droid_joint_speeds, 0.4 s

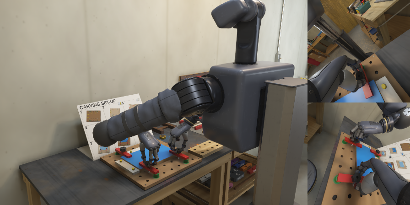R joints 47 39 -73 112 59 -54 -6, 418 -28 52, 0 0 -100, 29 96 0, 24, tips 16 27 124, 25 67 125, 6 65 124, -9 40 60, -21 40 54. L joints 55 38 -74 94 95 -103 -116, 390 175 53, 0 0 -100, 99 14 0, 23, tips 18 -27 124, 24 -64 125, 6 -66 125, -10 -43 56, -22 -42 51. Torso joints 791. Base. Camera -507 762 628, 79 -55 -26, -57 -82 0

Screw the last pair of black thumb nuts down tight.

[-0.24, -0.01, 0.14, 0.23, -0.76, -0.20, 0.99, 0.91, 0.000, 0.000, 0.000, 0.000, 0.000, 0.000, 0.000, 0.000, 0.000, -0.001, 0.003, -0.008, -0.001, -0.001, -0.003, 0.24, -0.05, -0.33, -0.01, 0.06, 0.02, -0.27, 0.92, 0.000, 0.000, 0.000, 0.000, 0.000, 0.000, 0.000, 0.000, 0.000, 0.000, 0.000, 0.000, 0.000, 0.000, 0.000, -0.001, 0.000, 0.000, 0.000]
